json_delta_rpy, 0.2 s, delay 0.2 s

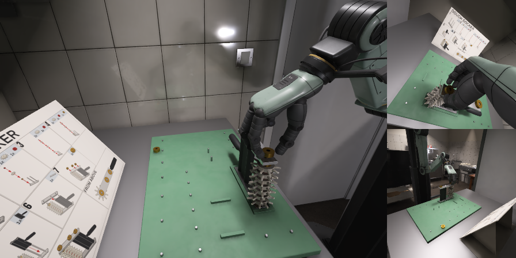R 471 145 194, -1 -1 -100, 100 -2 -1, 27, tips 19 33 149, 31 79 150, 8 80 150, -13 51 72. Base. Camera 631 481 422, 2 -89 -46, -100 0 -4

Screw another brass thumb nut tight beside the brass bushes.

{"arm": {"position": {"x": -0.1, "y": 0.0, "z": 0.4}, "rotation": {"roll": 0.0, "pitch": 0.2, "yaw": 15.7}, "ring": {"ring_x": 0.0, "ring_y": -0.7, "ring_z": 1.3}}}
